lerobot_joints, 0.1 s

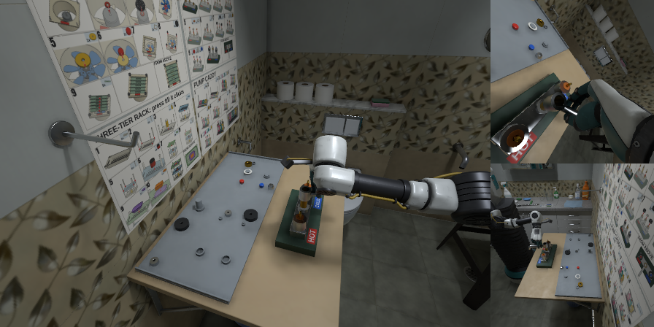R joints 16 30 82 -8 -101 77, 399 -534 133, -14 3 -99, -1 -100 -3, 13, tips 16 33 124, 24 60 125, 6 61 125, -10 43 56, -22 42 51. Torso joints 412. Base. Camera 558 81 638, 9 -83 -55, -100 -8 -3
{"j1.pos": 16.2, "j2.pos": 30.0, "j3.pos": 82.1, "j4.pos": -7.6, "j5.pos": -101.5, "j6.pos": 77.1, "grip.pos": 13, "thumb_x.pos": 15.8, "thumb_y.pos": 32.7, "thumb_z.pos": 124.4, "index_x.pos": 24.1, "index_y.pos": 59.8, "index_z.pos": 125.1, "middle_x.pos": 5.9, "middle_y.pos": 60.8, "middle_z.pos": 124.6, "ring_x.pos": -10.1, "ring_y.pos": 43.1, "ring_z.pos": 55.8, "little_x.pos": -22.0, "little_y.pos": 41.9, "little_z.pos": 50.8, "t1.pos": 411.6, "forward.pos": 0.0, "left.pos": 0.0, "turn_left.pos": 0.0}

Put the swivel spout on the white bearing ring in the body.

{"j1.pos": 16.1, "j2.pos": 30.0, "j3.pos": 82.1, "j4.pos": -7.7, "j5.pos": -101.4, "j6.pos": 77.2, "grip.pos": 0, "thumb_x.pos": 17.4, "thumb_y.pos": 53.7, "thumb_z.pos": 116.8, "index_x.pos": 21.9, "index_y.pos": 50.1, "index_z.pos": 121.3, "middle_x.pos": 6.0, "middle_y.pos": 49.3, "middle_z.pos": 119.1, "ring_x.pos": -10.2, "ring_y.pos": 43.4, "ring_z.pos": 55.7, "little_x.pos": -21.6, "little_y.pos": 41.9, "little_z.pos": 50.7, "t1.pos": 411.6, "forward.pos": -0.3, "left.pos": 0.0, "turn_left.pos": 0.0}
